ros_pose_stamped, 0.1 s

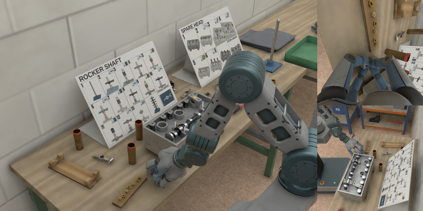R 450 -187 31, 62 -17 -77, 33 -83 45, 10, tips 0 -18 157, 9 0 152, 0 10 152, -22 0 157. Base. Camera 34 570 908, 39 -72 -57, -89 -46 -1
pose: {position: {x: 0.4502, y: -0.1874, z: 0.0307}, orientation: {x: 0.910, y: 0.237, z: 0.294, w: 0.171}}
gripper: {position: 0.0095}
thumb: {thumb_x: 0.0000, thumb_y: -0.0182, thumb_z: 0.1567}
index: {index_x: 0.0090, index_y: 0.0000, index_z: 0.1519}
middle: {middle_x: 0.0000, middle_y: 0.0103, middle_z: 0.1516}
ring: {ring_x: -0.0218, ring_y: 0.0000, ring_z: 0.1575}
base: {forward: 0.0000, left: 0.0000, turn_left: 0.000}

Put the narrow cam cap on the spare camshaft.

pose: {position: {x: 0.4502, y: -0.1874, z: 0.0376}, orientation: {x: 0.910, y: 0.237, z: 0.294, w: 0.171}}
gripper: {position: 0.0000}
thumb: {thumb_x: 0.0000, thumb_y: -0.0040, thumb_z: 0.1492}
index: {index_x: -0.0022, index_y: 0.0000, index_z: 0.1448}
middle: {middle_x: 0.0000, middle_y: -0.0003, middle_z: 0.1452}
ring: {ring_x: 0.0021, ring_y: 0.0000, ring_z: 0.1445}
